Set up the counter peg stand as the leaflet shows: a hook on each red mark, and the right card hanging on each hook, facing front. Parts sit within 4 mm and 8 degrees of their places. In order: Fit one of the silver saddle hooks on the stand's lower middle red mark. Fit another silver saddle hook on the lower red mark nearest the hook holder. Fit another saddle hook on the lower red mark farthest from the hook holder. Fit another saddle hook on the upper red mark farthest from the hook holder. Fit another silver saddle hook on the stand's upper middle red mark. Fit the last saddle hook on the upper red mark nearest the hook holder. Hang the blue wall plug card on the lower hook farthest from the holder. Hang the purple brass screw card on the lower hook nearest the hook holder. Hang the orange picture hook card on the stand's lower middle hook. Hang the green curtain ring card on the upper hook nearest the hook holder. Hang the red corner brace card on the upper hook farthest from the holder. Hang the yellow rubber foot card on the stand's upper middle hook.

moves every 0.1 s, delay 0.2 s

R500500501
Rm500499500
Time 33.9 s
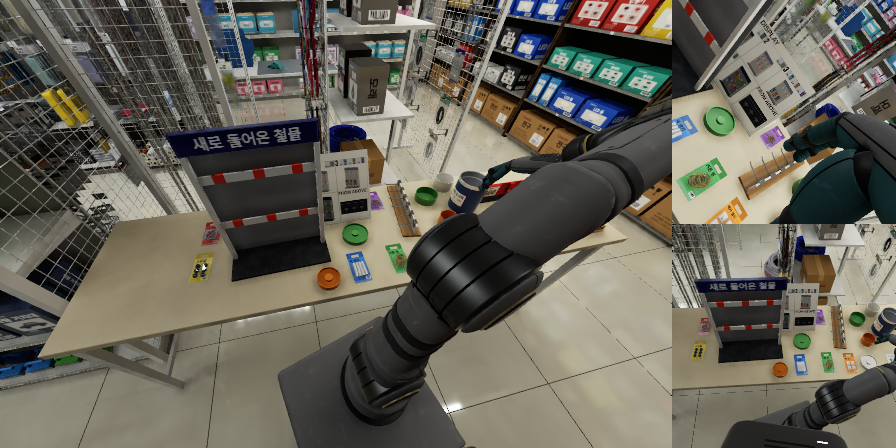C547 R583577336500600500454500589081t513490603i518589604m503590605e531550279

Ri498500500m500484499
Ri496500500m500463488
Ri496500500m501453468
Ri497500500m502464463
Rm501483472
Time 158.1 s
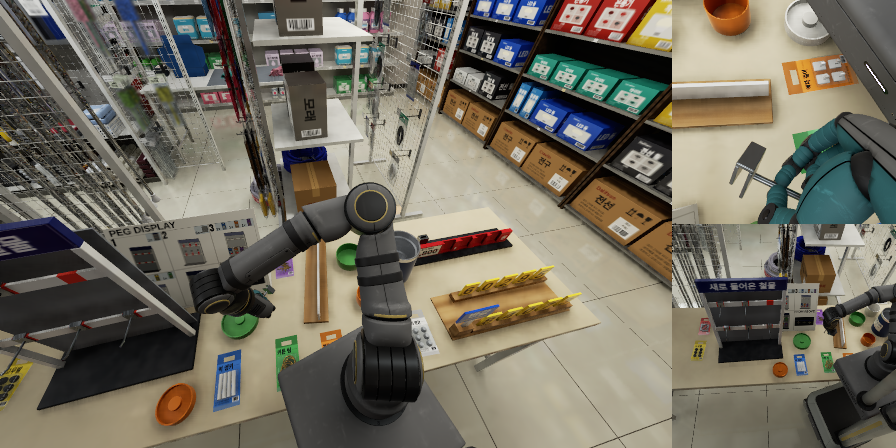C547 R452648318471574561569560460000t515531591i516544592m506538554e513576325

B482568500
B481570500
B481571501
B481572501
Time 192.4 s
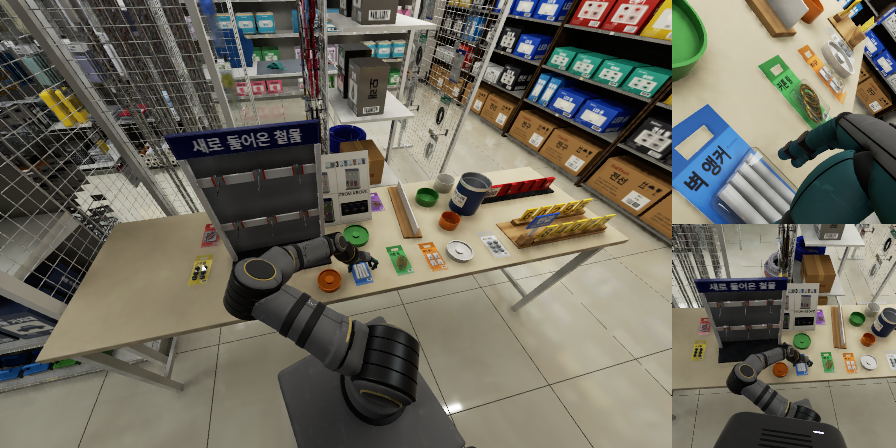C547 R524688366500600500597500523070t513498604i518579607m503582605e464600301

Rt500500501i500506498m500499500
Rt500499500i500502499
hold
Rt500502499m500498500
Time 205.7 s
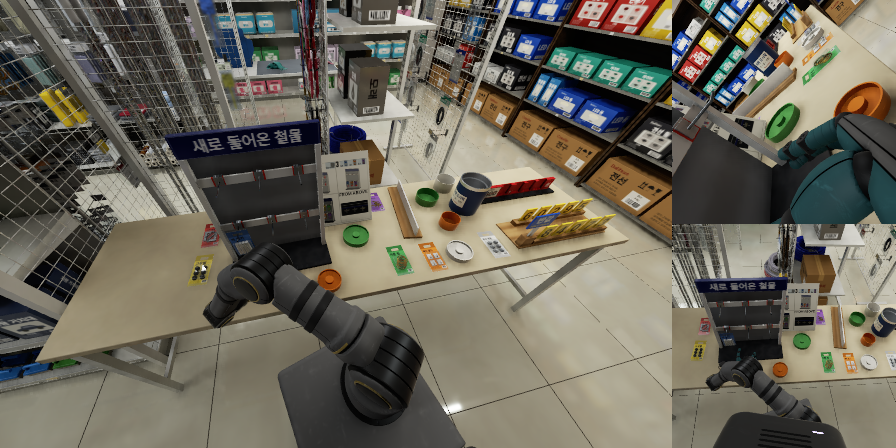C547 R457661361507503600594534492069t513499605i517579607m504580605e472589308

R577492515490522524500i500504498e555454515
R577492516489523525500
R576492517489523525500
R573492518489523526500
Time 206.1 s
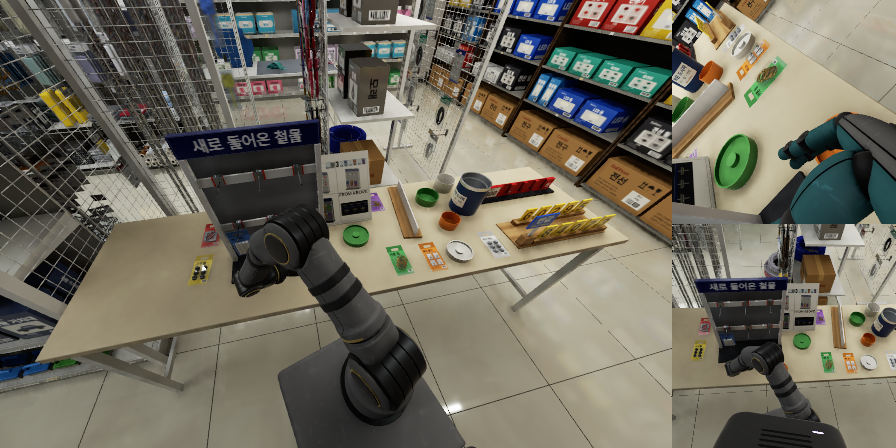C547 R481659365527518595577555467069t512499605i517580607m504580605e485576312

R570492519489523526500
R567492519489522525500
R563492519490521524500
R556492518491520523500
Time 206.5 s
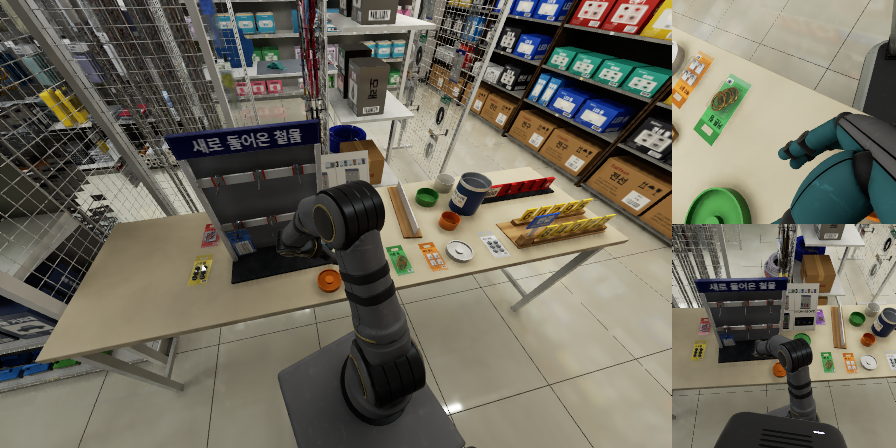C547 R510657371544545578539569438069t512499605i517580607m504580605e509561311

R548493517492518521500
R540495515492516518500
R528497511494512514500
R515498506
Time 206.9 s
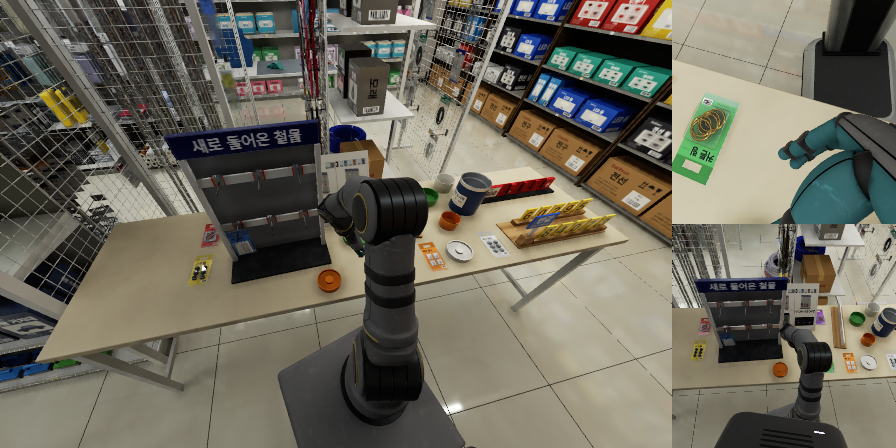C547 R529655377545565561504567426069t512499605i517580607m504580605e521559310

R505499502
hold
hold
hold
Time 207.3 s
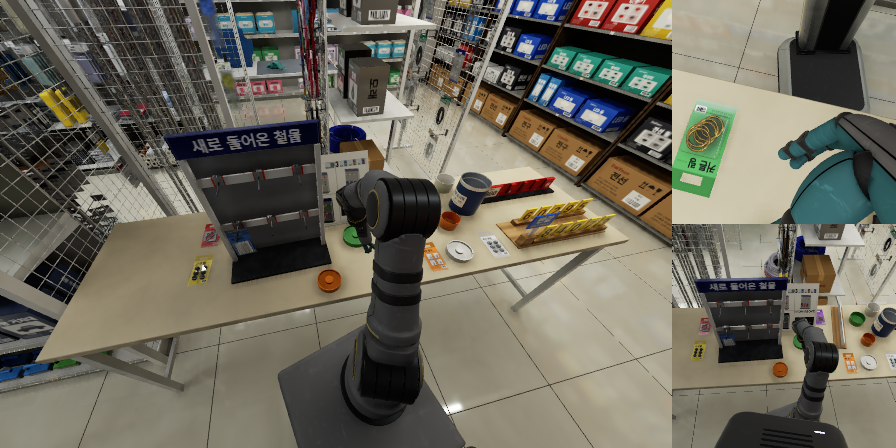C547 R533655378544569557495565424069t512499605i517580607m504580605e524560311

B503496500
B509488500
B517479500
B523471500
B529464500
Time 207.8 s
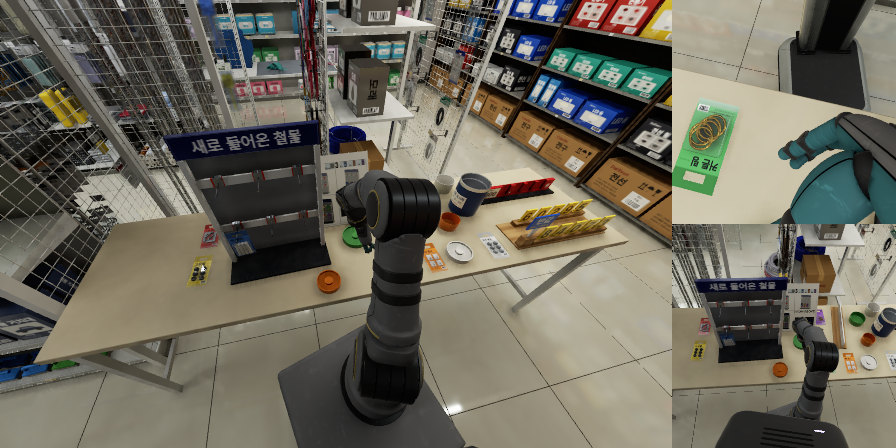C547 R533655378544569557496565424069t512499605i517580607m504580605e525560313

B533457499
B537452499
B540448499
B543446500
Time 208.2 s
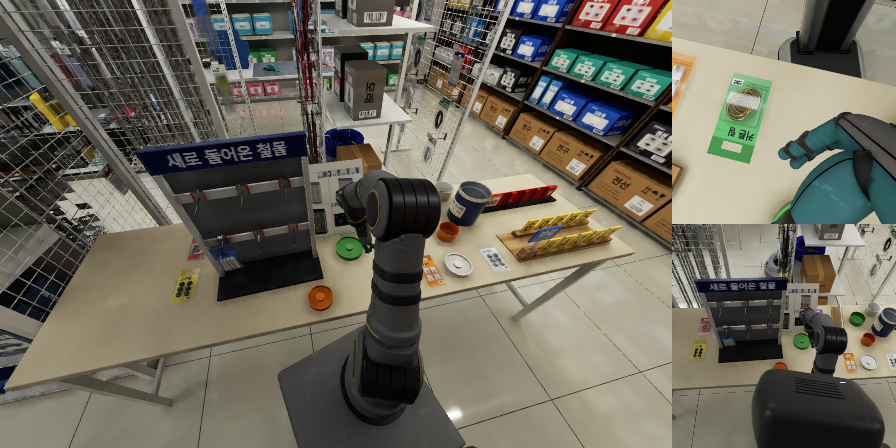C547 R533655378544569557496565424069t512499605i517580607m504580605e524560311

B543445500
B542446500
B540448499
B538452499
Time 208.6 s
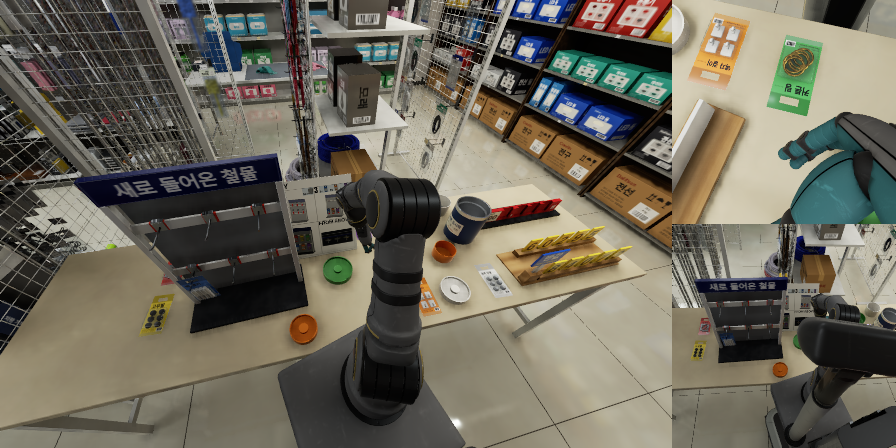C547 R533655378544569557496565424069t512499605i517580607m504580605e524560311

B534458499
B529464500
B523471500
B516479500
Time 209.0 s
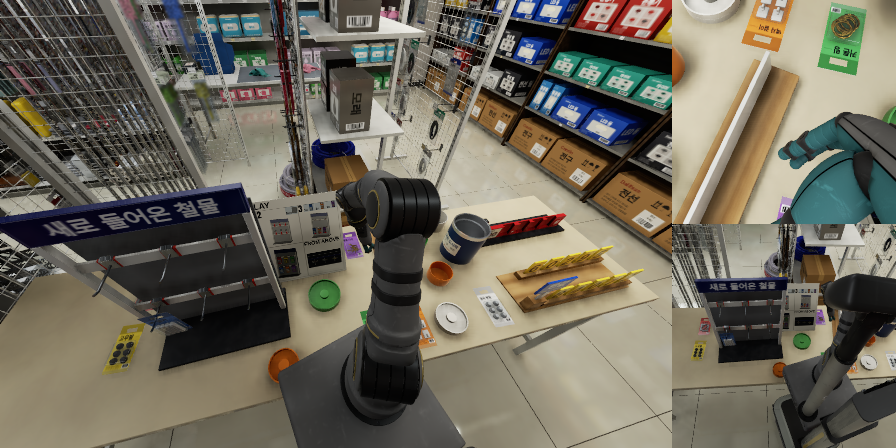C547 R532655378544569557495565424069t512499605i517580607m504580605e525560312

B509488500
R499499498500500500500
hold
hold
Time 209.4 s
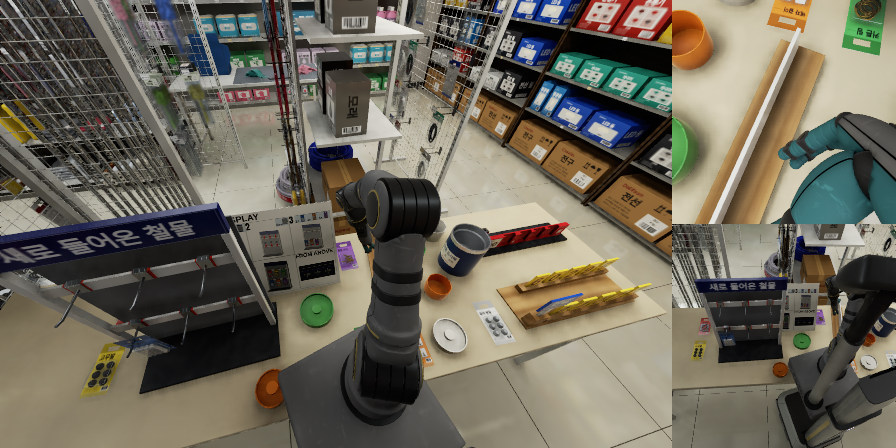C547 R532655378544570557495565424069t512499605i517580607m504580605e524560310

hold
hold
R497502505498506503500
R494504510497513507500
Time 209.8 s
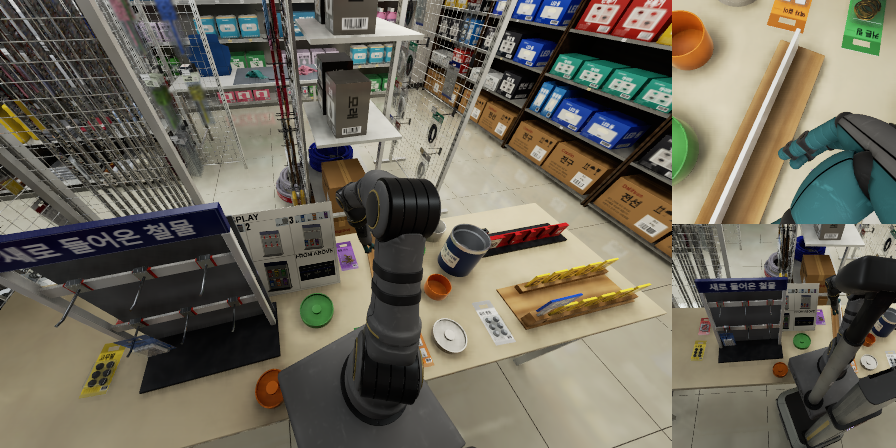C547 R532655378544570557495565424069t512499605i517580607m504580605e524560311

R491508516495520510500
R490512519494524512500
R488517521493527513500
R488522523493528513500
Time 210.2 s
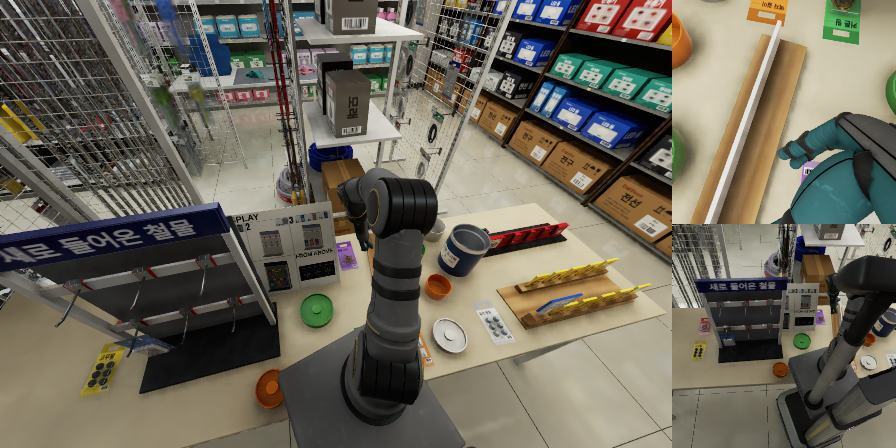C547 R530657381547576546477561424069t512499605i517580607m504580605e526566318

R487527523493528512500
R487530523493527512500
R487531520493527512500
R487531517492527512500
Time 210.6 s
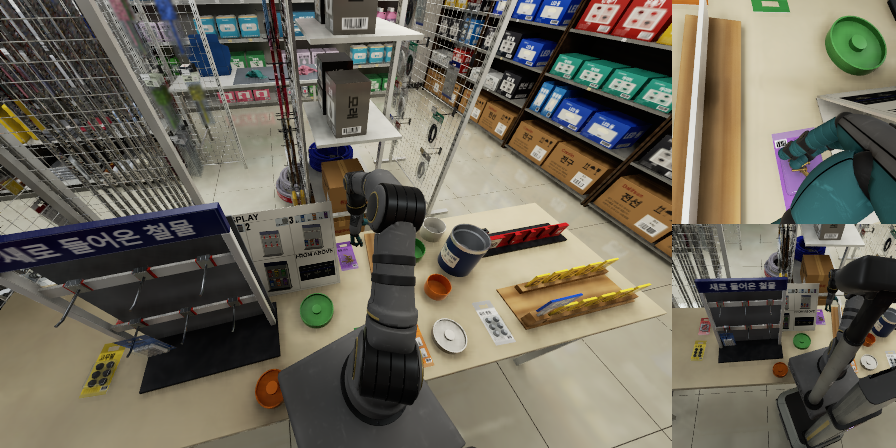C547 R526666388546586522443547433069t512499605i517580607m504580605e528581330

R485526511491527512500
R484519504489526513500
R483506492487524514500
R483494482486522514500
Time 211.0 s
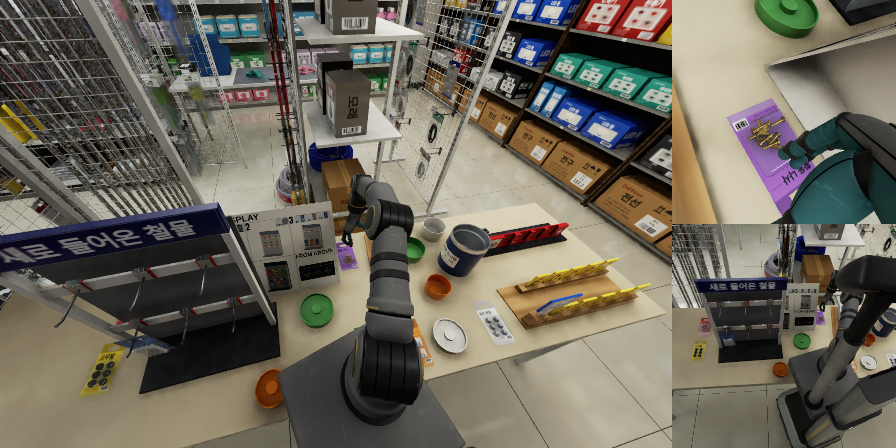C547 R520676393536593497417530453069t512499605i517580607m504580605e529599337

R484486475487518513500
R487487473488514512500
R490497477491509509500
R493507483494506507500
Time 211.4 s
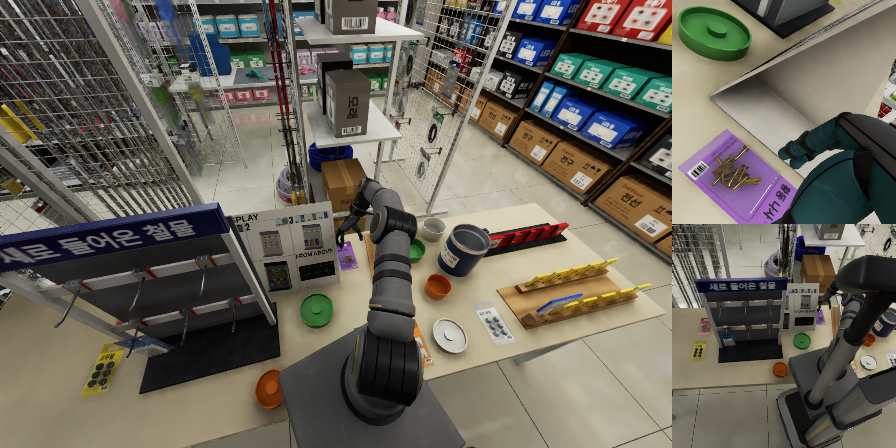C547 R514675387519595476405512472069t512499605i517580607m504580605e533599337

R496509490
hold
R500501499499500500500
hold
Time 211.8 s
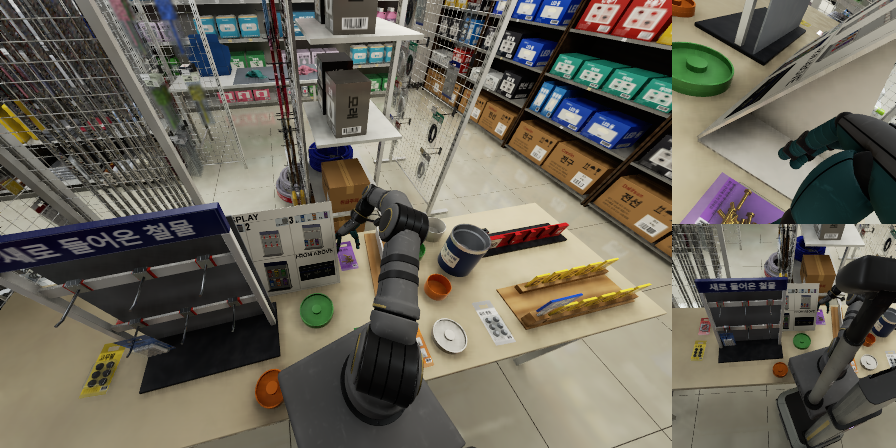C547 R511676380507594467402500480069t512499605i517580607m504580605e537596335

hold
R501510502
R503520503
R503527503
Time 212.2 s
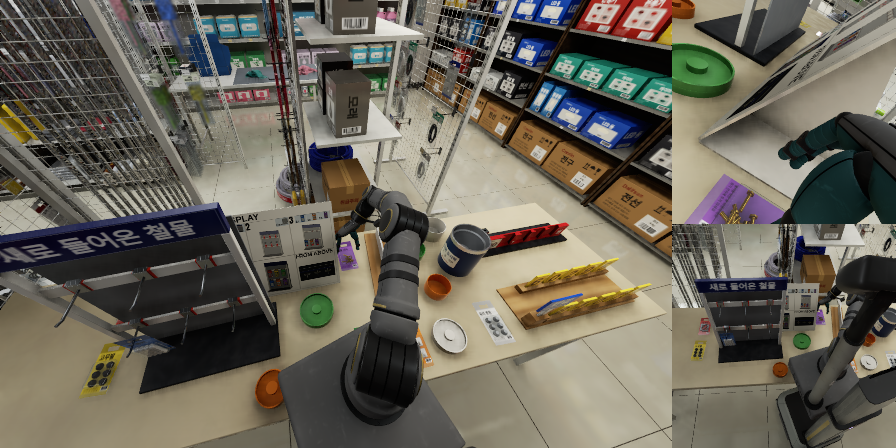C547 R511676380507594466402500480069t512499605i517580607m504580605e537596335

R503527503
R501523501
R500518500
R500511500
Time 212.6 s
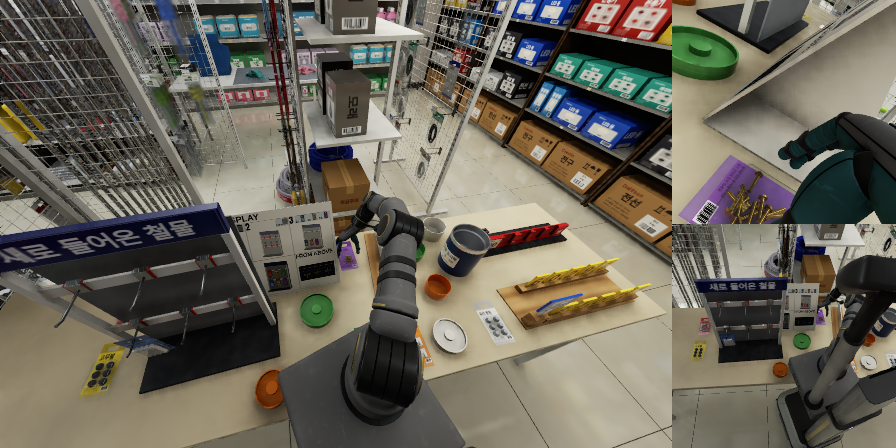C547 R512686381507594466402500480069t512499605i517580607m504580605e537605337

hold
hold
hold
Rt500504500i500503499m499495500
